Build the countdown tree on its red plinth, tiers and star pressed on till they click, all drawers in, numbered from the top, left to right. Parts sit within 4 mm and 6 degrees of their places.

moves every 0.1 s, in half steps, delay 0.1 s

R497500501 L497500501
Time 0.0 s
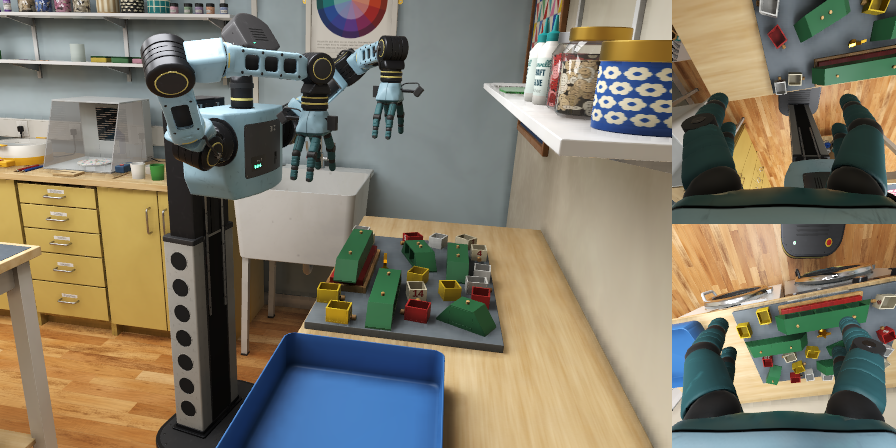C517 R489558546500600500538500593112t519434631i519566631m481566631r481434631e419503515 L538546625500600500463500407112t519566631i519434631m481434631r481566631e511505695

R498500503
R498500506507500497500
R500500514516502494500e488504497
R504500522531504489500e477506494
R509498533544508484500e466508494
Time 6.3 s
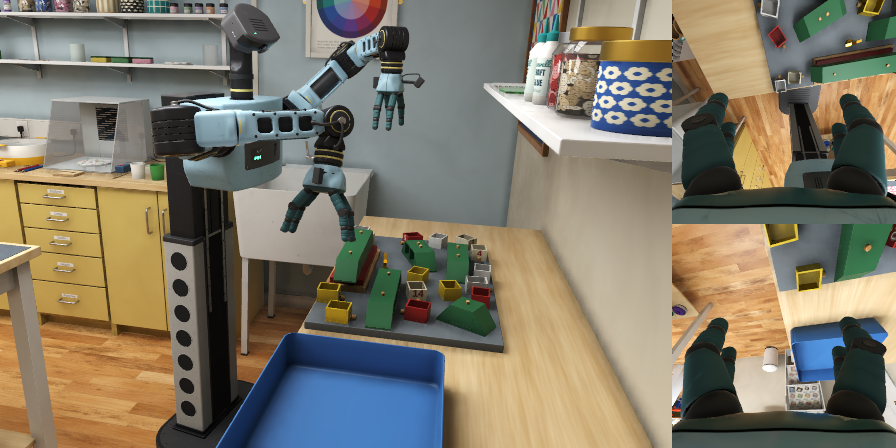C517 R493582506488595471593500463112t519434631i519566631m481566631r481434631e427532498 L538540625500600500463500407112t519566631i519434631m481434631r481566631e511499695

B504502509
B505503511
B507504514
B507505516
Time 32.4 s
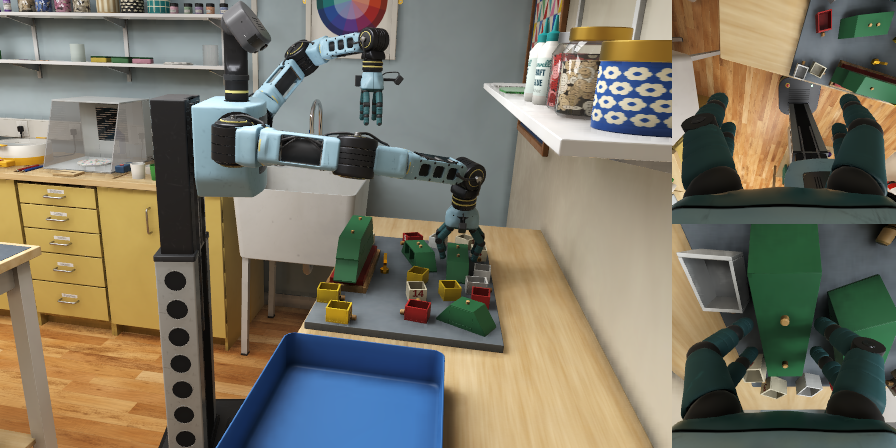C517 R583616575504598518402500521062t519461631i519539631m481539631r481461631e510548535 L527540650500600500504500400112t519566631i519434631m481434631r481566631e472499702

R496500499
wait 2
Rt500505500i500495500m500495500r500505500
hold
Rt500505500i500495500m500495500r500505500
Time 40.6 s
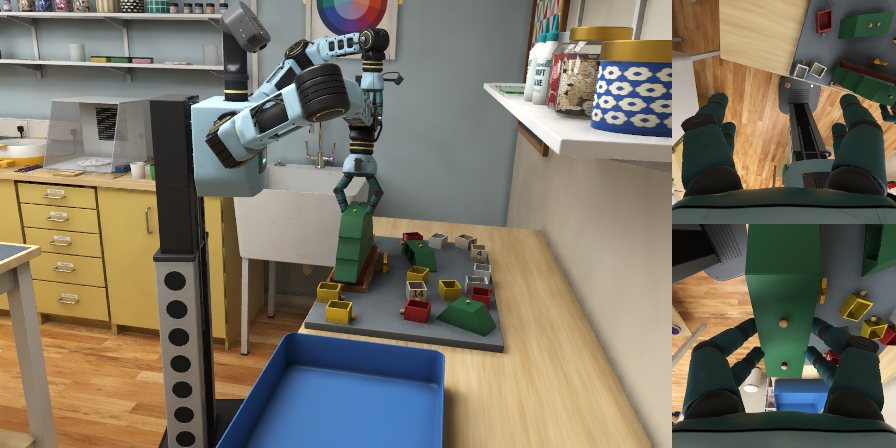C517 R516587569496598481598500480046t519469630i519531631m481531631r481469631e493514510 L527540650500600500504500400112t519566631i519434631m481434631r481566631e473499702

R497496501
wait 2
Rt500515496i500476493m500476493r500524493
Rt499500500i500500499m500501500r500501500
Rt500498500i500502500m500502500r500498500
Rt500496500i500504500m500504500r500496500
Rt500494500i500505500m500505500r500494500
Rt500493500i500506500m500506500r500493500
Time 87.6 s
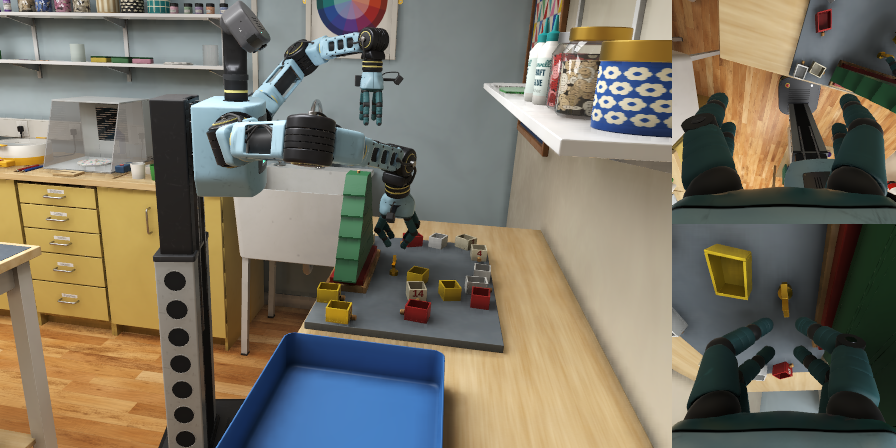C517 R541606566509595530404500527022t518481631i519520631m481519631r481481631e487535494 L527540650500600500504500400112t519566631i519434631m481434631r481566631e473499702

R496520502e502504501
hold
hold
hold
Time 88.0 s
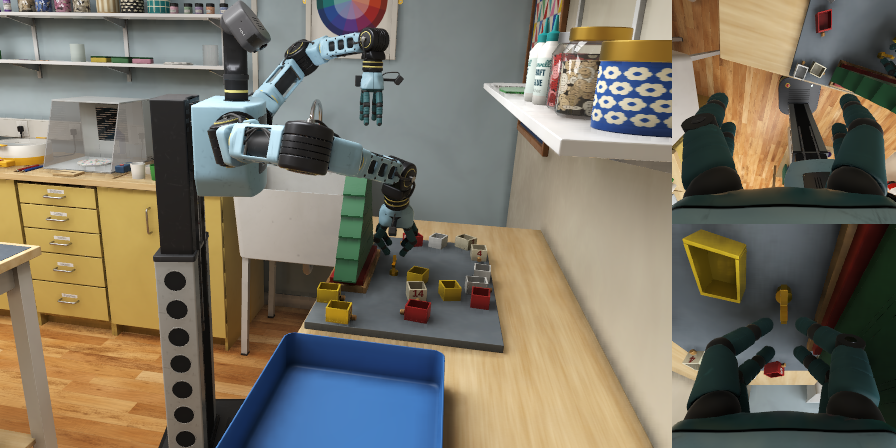C517 R541611567508593536402500520022t518481631i519520631m481519631r481481631e486537493 L527540650500600500504500400112t519566631i519434631m481434631r481566631e473499702

hold
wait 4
R497508501
R497518501
R497532501
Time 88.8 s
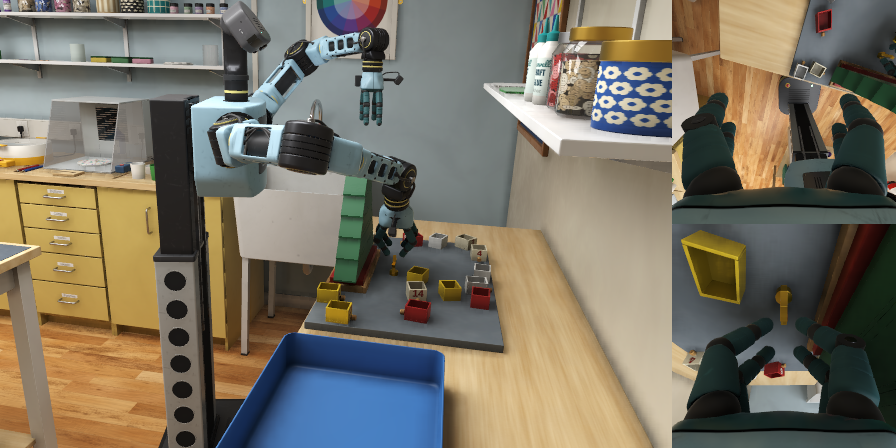C517 R541611567508593536402500521022t518481631i519520631m481519631r481481631e486537493 L527540650500600500504500400112t519566631i519434631m481434631r481566631e473499702

R497542501501502498500
R497542501
R497536501
R497522501500500500500
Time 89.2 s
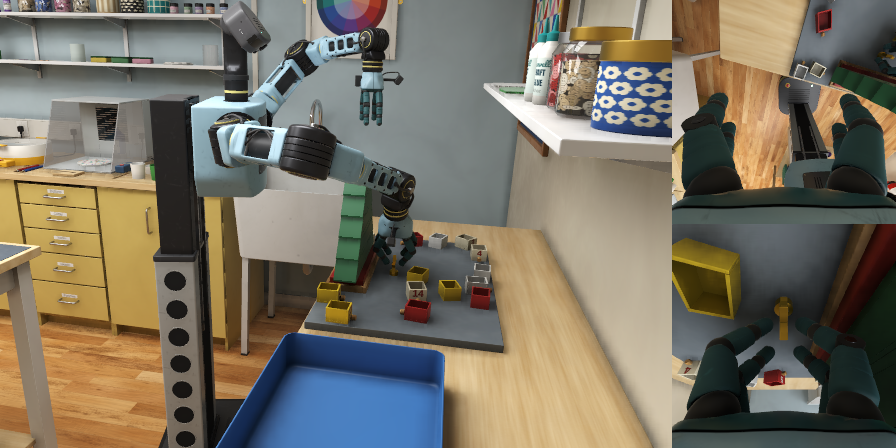C517 R540618567508593537402500521022t518481631i519520631m481519631r481481631e487540494 L527540650500600500504500400112t519566631i519434631m481434631r481566631e473499702

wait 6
R499498502
hold
hold
Rt500505500i500495500m500495500r500505500
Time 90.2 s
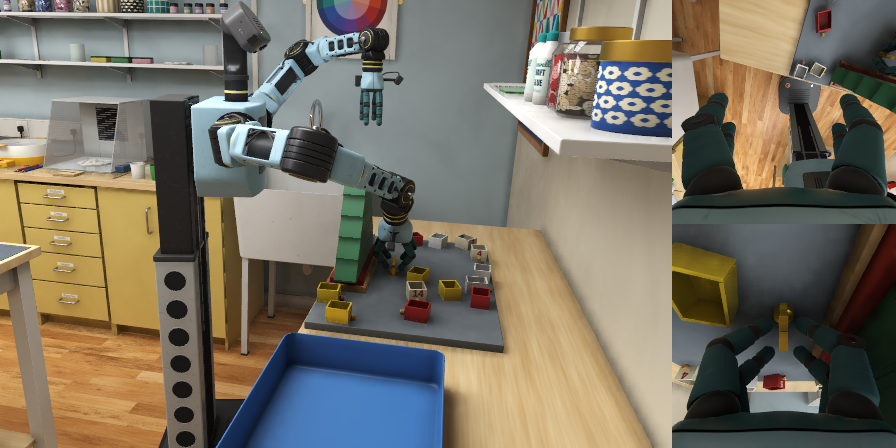C517 R541620567508593537402500521022t518481631i519520631m481519631r481481631e488541494 L527540650500600500504500400112t519566631i519434631m481434631r481566631e473499702

hold
Ri500495500m500495500r500505500
Rt500505500i500495500m500495500r500505500
Rt500505500i500495500m500495500r500505500
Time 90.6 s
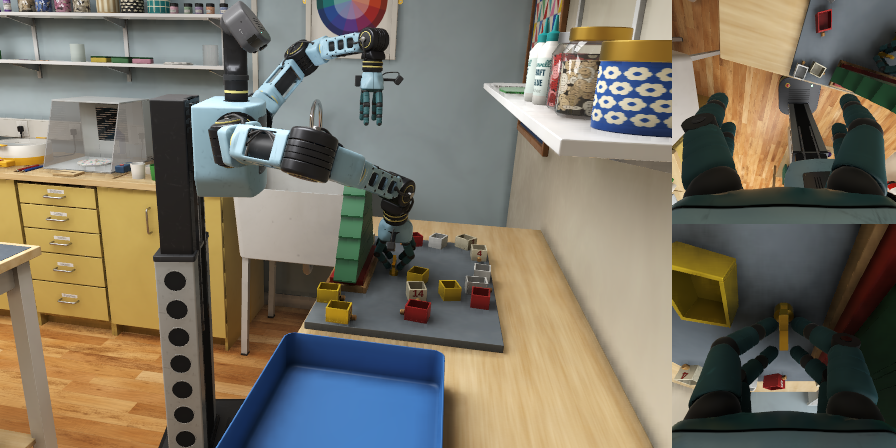C517 R541620567508593537402500521013t518486631i519515631m481514631r481486631e488541494 L527540650500600500504500400112t519566631i519434631m481434631r481566631e473499702

Rt500505500i500495500m500495500r500505500
Rt500505500i500495500m500495500r500505500
Rt501500500i500499500m500495500r500505500
Rt500499500m500495500r500505500
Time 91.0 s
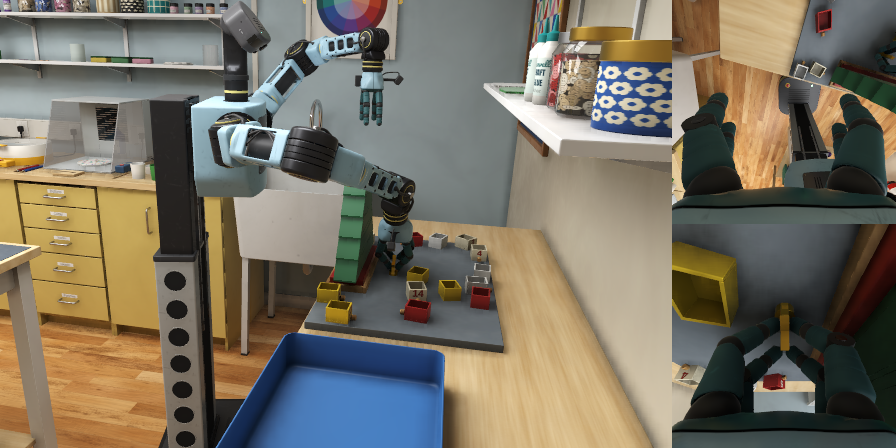C517 R541620567508593537402500521005t518490632i519512632m481509631r481491631e488541494 L527540650500600500504500400112t519566631i519434631m481434631r481566631e473499702

Rt500504498i500494497m500497498r500504498
Rt500510496i500487495m500490495r500510495
Rt500514494i500481491m500484491r500516491
R499494502t500514493i500479490m500483490r500517490
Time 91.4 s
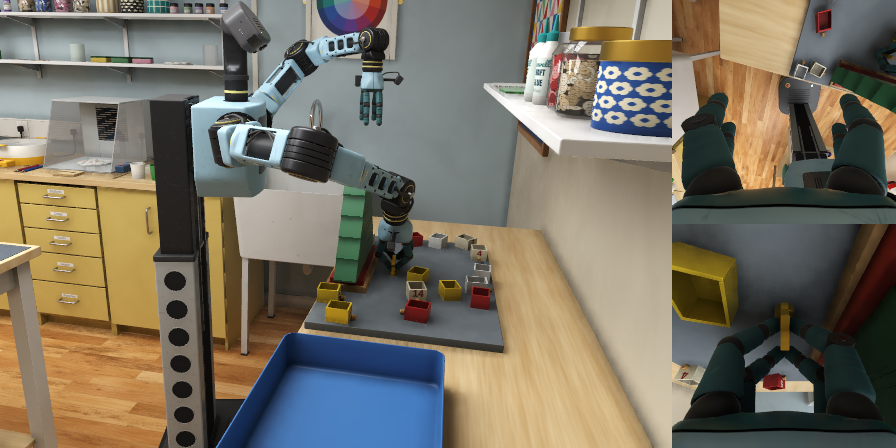C517 R541620567508593537402500521003t519491631i519511631m481506630r481494630e488541494 L527540650500600500504500400112t519566631i519434631m481434631r481566631e473499702

R499486502t500513494
R499468502m500484491
R500446500
R501420498
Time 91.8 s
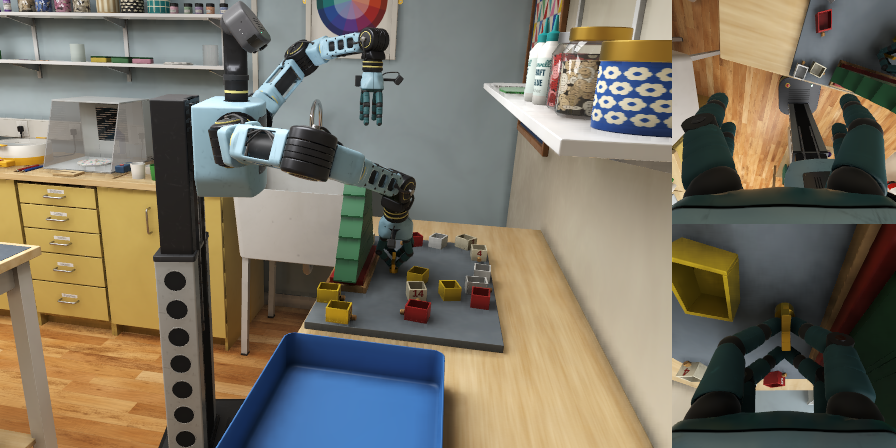C517 R541617567508593537402500521002t519492631i519511631m481506630r481495630e487540494 L527540650500600500504500400112t519566631i519434631m481434631r481566631e473499702

R507396497500498500500e489466495
R511376495500494500500e491460499
R516360494500492500500e495454504
R516350494499492502500e497452508
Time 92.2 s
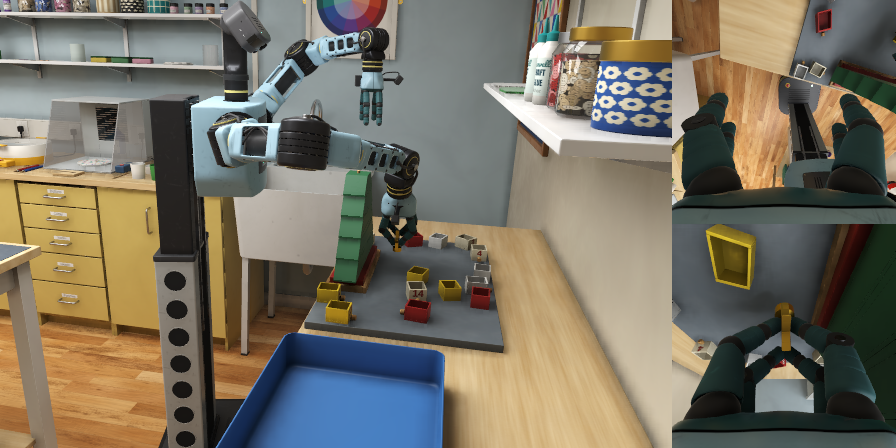C517 R542601566508593537402501520002t519492631i519510631m481506630r481495630e485536493 L527540650500600500504500400112t519566631i519434631m481434631r481566631e473499702

R508344496499492502500
R493342500
R472344506
R451354513500500500500e481458499
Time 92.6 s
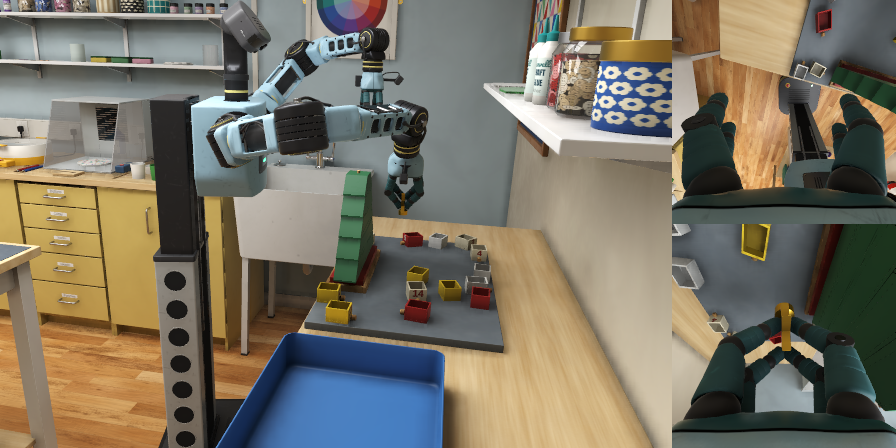C517 R543576565506593536401500517002t519492631i519510631m481506630r481495630e484529493 L527540650500600500504500400112t519566631i519434631m481434631r481566631e473499702

R428366517500504500500e473456497
R419386520500506500500
R421412522502506501500
R436444517501504503500
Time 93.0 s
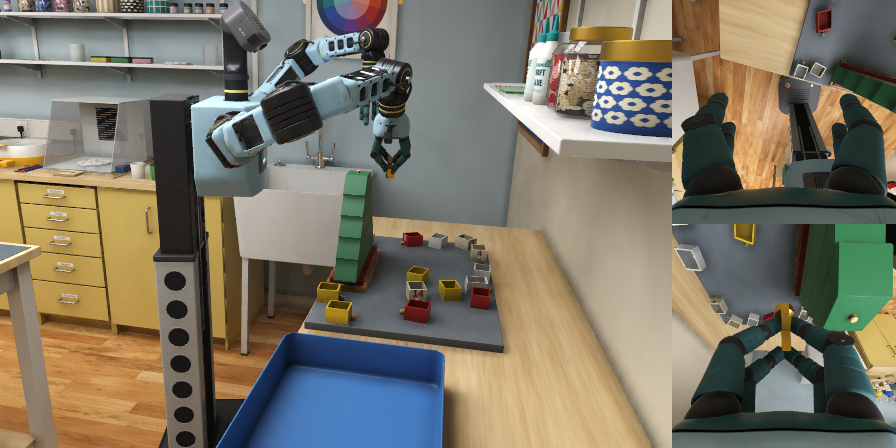C517 R533555568508593536402501519002t519492631i519510631m481506630r481495630e480522492 L527540650500600500504500400112t519566631i519434631m481434631r481566631e473499702

R456472512501504503500
R477492506
R488498504
R493500503
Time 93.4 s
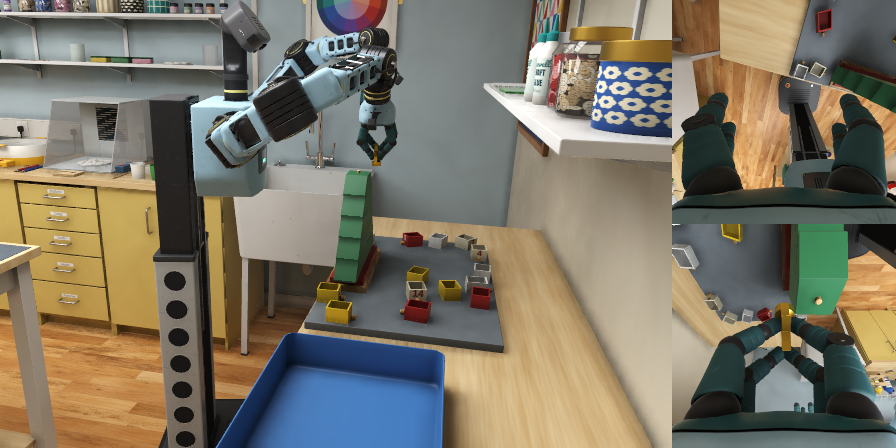C517 R526550570508593536402500521002t519492631i519510631m481506630r481495630e477520491 L527540650500600500504500400112t519566631i519434631m481434631r481566631e473499702

hold
hold
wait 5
R489500502500498500500
R475502505
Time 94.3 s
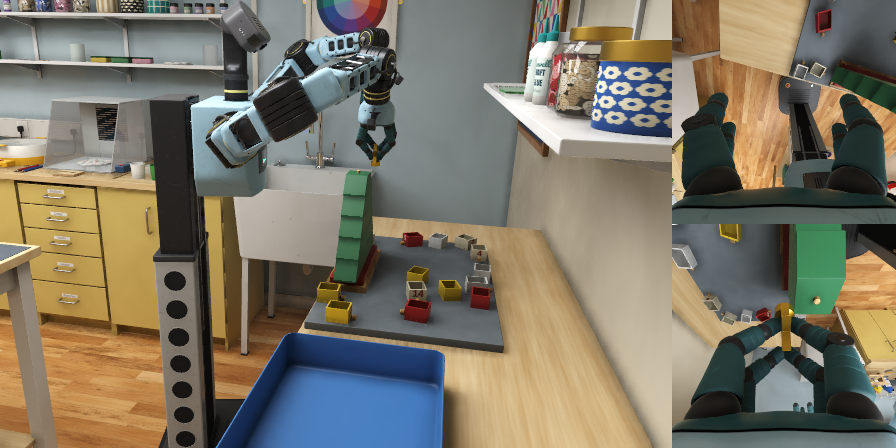C517 R526551570508593536402500521002t519492631i519510631m481506630r481495630e477520491 L527540650500600500504500400112t519566631i519434631m481434631r481566631e473499702

R458506508501496503500
R446510509501494506500
R450514510
R462516506501496506500
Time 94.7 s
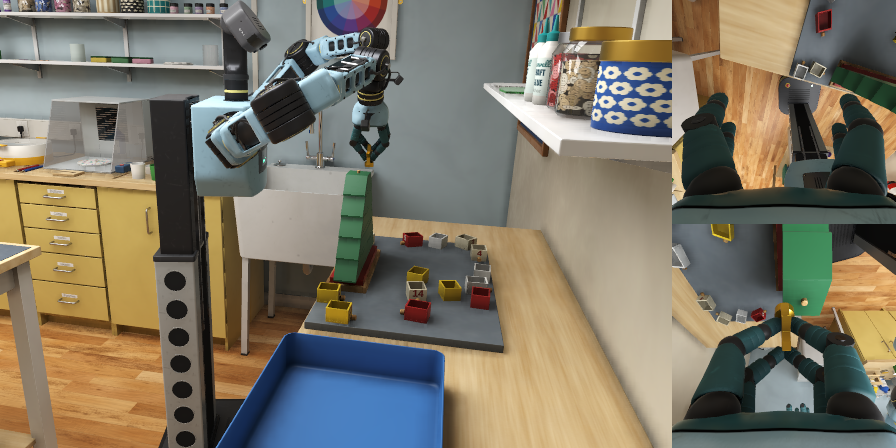C517 R521551571506593537402499519002t519492631i519510631m481506630r481495630e476521490 L527540650500600500504500400112t519566631i519434631m481434631r481566631e473499702

R478516504
R489514502
R494512501
hold
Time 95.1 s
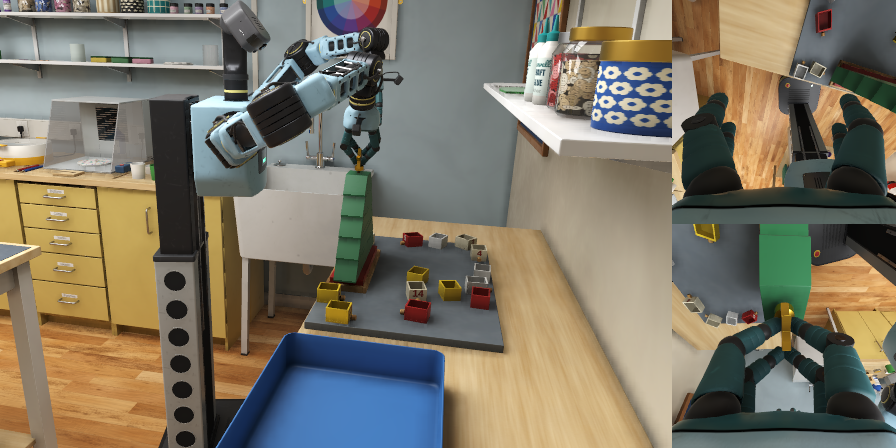C517 R517554572503593537402497517002t519492631i519510631m481506630r481495630e475523489 L527540650500600500504500400112t519566631i519434631m481434631r481566631e473499702

R497504501
Rt500512495i501479489
hold
hold
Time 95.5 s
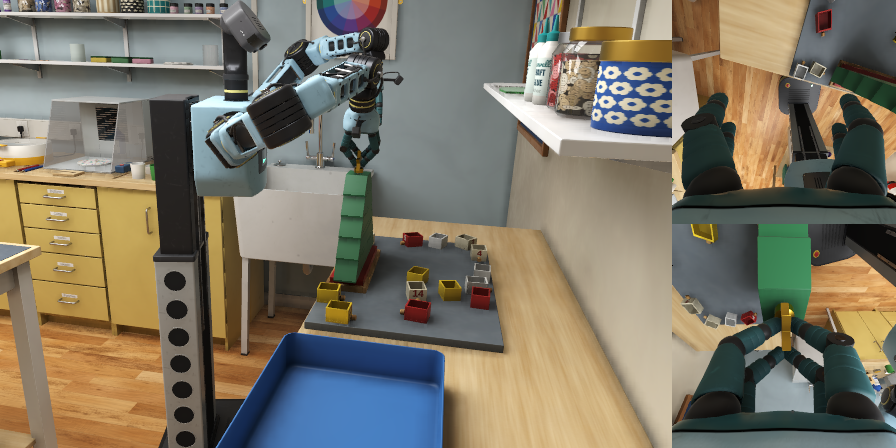C517 R516555572503593537402496517002t519492631i519510631m481506630r481495630e474523489 L527540650500600500504500400112t519566631i519434631m481434631r481566631e473499702

R497502501t500520489i501468480m500473482r500527482
R497504501t500529480i501457464m500462467r500538467
R497508501t500530479i501456462m500461465r500539465
R497510501i501456462
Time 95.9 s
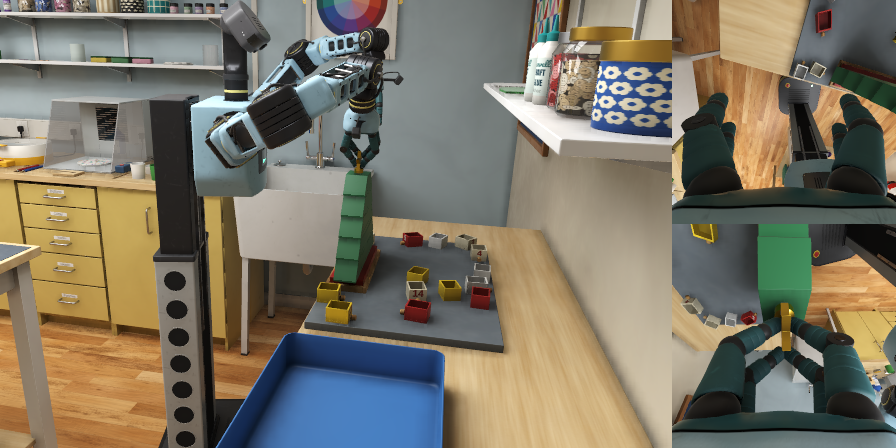C517 R516555572503593537402496517001t519493630i519510631m481505630r481495630e474523489 L527540650500600500504500400112t519566631i519434631m481434631r481566631e473499702

R497514501t500529480i501456461r500539464
R497518501i501456461
R497518501
R497518501t500529480i500457463e497500498
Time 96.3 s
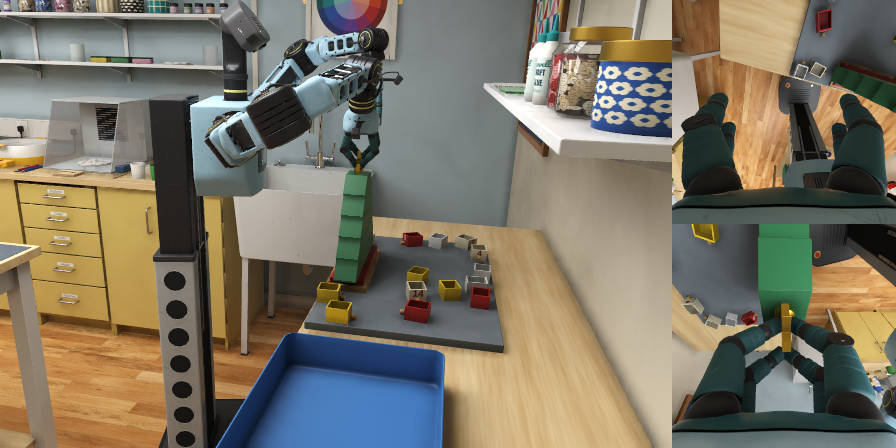C517 R516556572504593537402497517001t518493630i519510631m481505629r481496630e474523489 L527540650500600500504500400112t519566631i519434631m481434631r481566631e473499702

hold
hold
hold
hold
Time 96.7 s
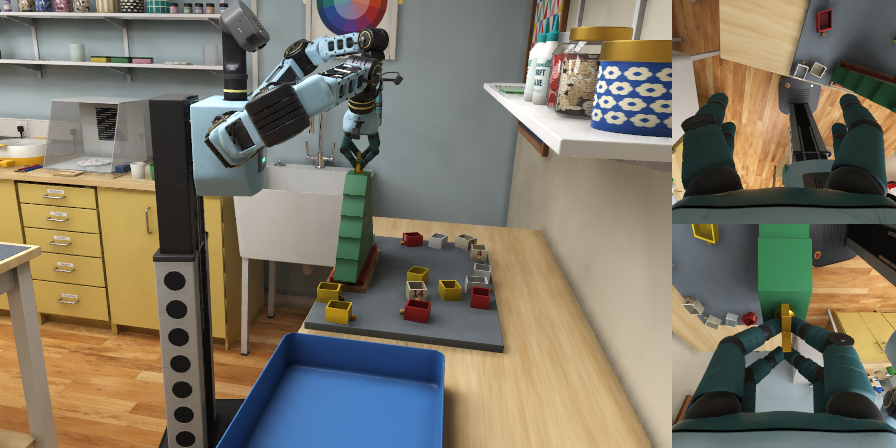C517 R516556572504593537402497518001t518493630i519510631m481505629r481496630e474523489 L527540650500600500504500400112t519566631i519434631m481434631r481566631e473499702

R497508501
R497502501
R497498501
R497494501
hold
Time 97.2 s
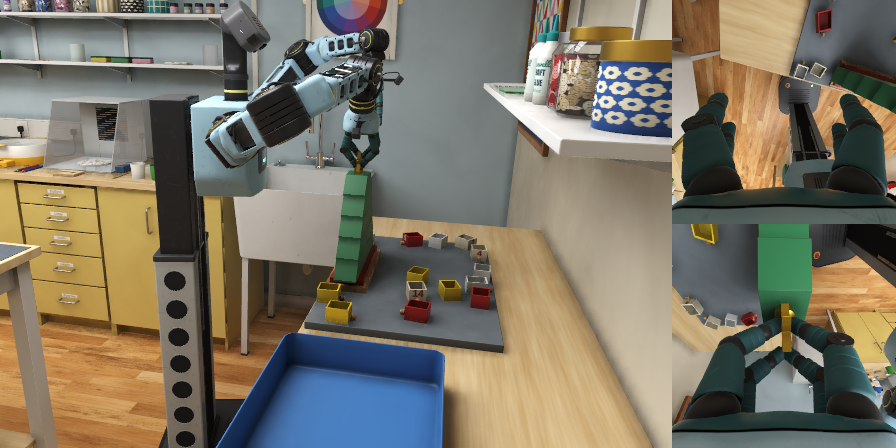C517 R516556572503593537402496517001t518493630i519510631m481505629r481496630e474522489 L527540650500600500504500400112t519566631i519434631m481434631r481566631e473499702

hold
hold
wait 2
R497498501
hold
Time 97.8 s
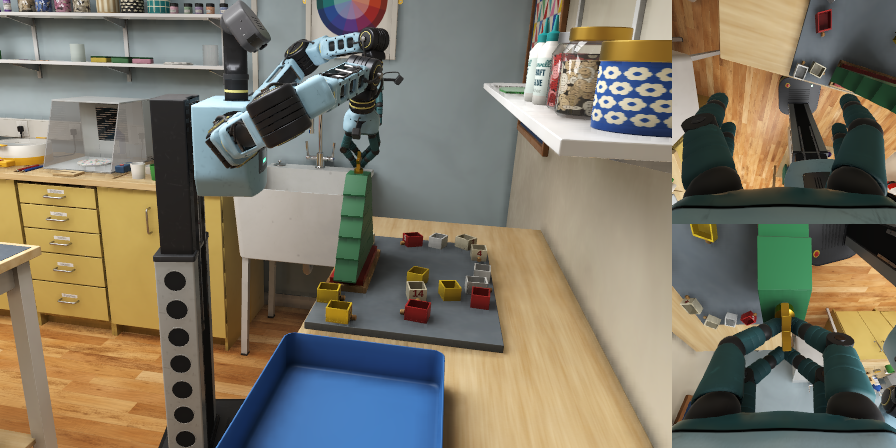C517 R516556572503593538402496517001t518493630i519510631m481505629r481496630e474523489 L527540650500600500504500400112t519566631i519434631m481434631r481566631e473499702

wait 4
Rm500462465r500538464
Rm500463465r500537464
Rt500522487i500466477m500472478r500528478
Rt500507497i500489495m500493495r500507495
Rt500499500i500501500m500505500r500495500
Rt500497500i500503500m500507501r500493501
R497500501t500495500i500505500m500510501r500490501
Rt500489500i500509499m500512501r500487501
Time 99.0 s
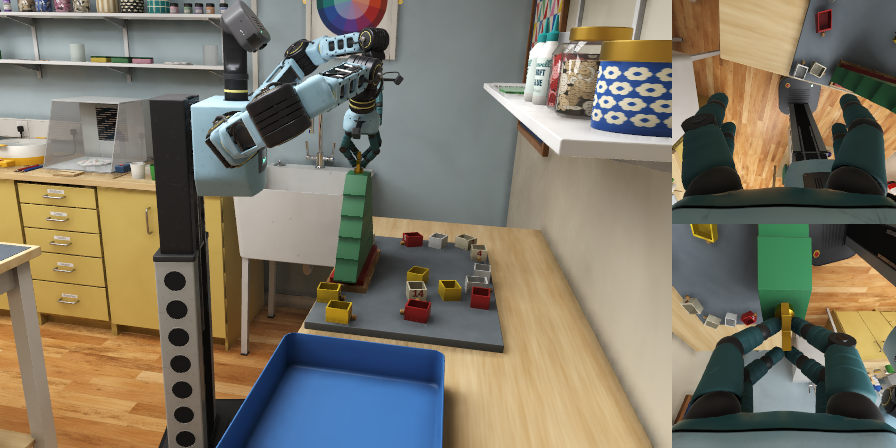C517 R516556572503593537402496517007t518490630i519513631m481509629r481491630e474523489 L527540650500600500504500400112t519566631i519434631m481434631r481566631e473499702

Rm500510501
Rt500494501i500504500r500493501
R497496501
R497486501r500499501
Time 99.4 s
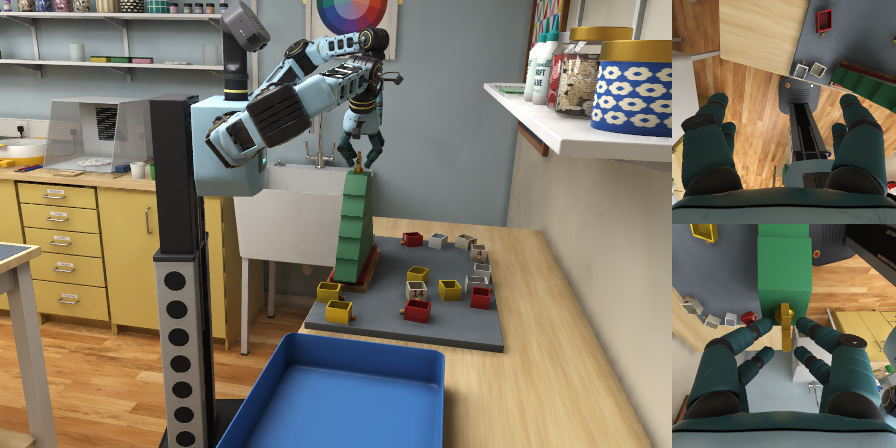C517 R516556572503593537402496517023t518481631i519520631m481520631r481480631e474523489 L527540650500600500504500400112t519566631i519434631m481434631r481566631e473499702

R498472499
R499450494500508500500m500500501r500501500
R502432482500516500500
R506416458501536498500m500499500
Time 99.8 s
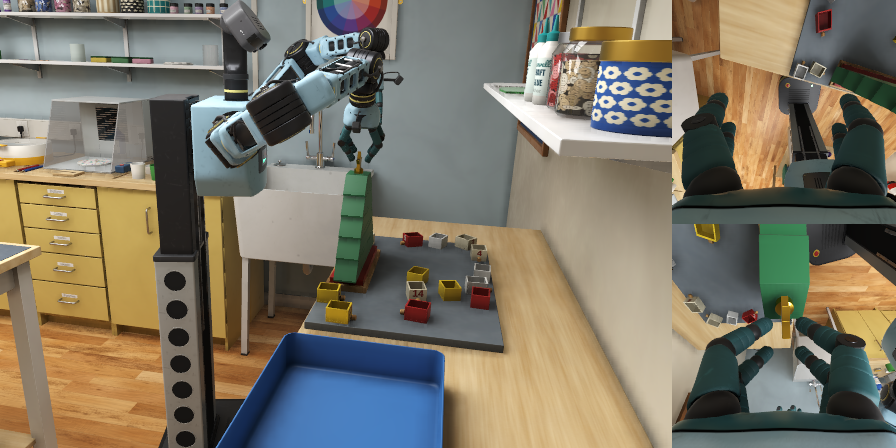C517 R517551571504593537402496519023t518481631i519520631m481521631r481480631e474522489 L527540650500600500504500400112t519566631i519434631m481434631r481566631e473499702

R511412433501552498500r500501500
R516418400502568497500e451502477
R523432376499578497500m500499500
R528450357499580497500
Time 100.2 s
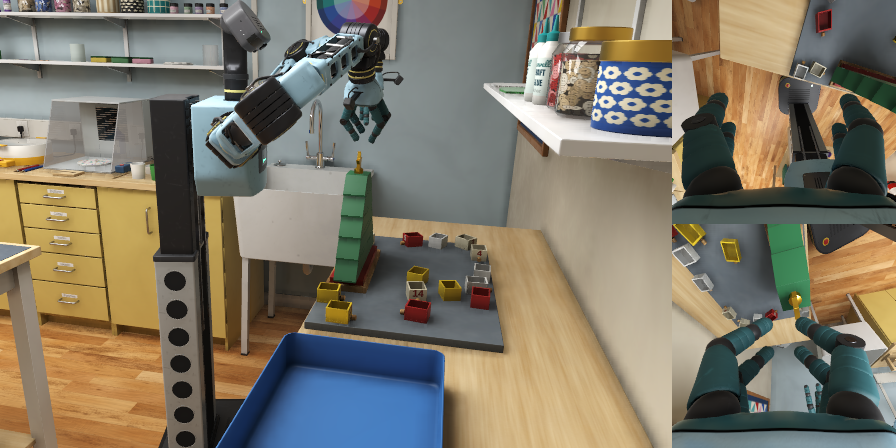C517 R519537560515592536411497546023t518481631i519520631m481520631r481480631e470521487 L527540650500600500504500400112t519566631i519434631m481434631r481566631e473499702

R529468349499578497500
R532484344499576497500
R532498344499574497500
R532512344498576496500
